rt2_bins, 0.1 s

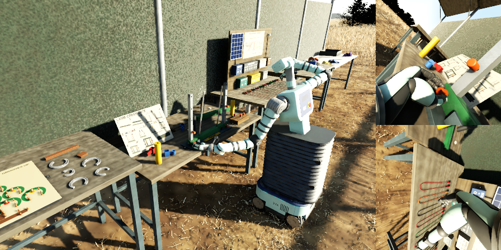R 352 -536 350, -3 -72 -69, 89 30 -35, 81, tips 13 -10 103, 20 89 104, 5 89 105. L 519 643 34, 100 -2 5, -2 -100 0, 13, tips 12 -26 104, 20 -51 105, 5 -53 105. Base. Camera -520 1794 883, 63 -66 -41, -72 -69 -2

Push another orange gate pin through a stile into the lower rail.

0 128 128 128 128 128 128 9 128 135 129 128 123 129 128 123 128 128 128 128 128 128 128 254 127 131 129 128 127 129 128 127 128 128 128 128
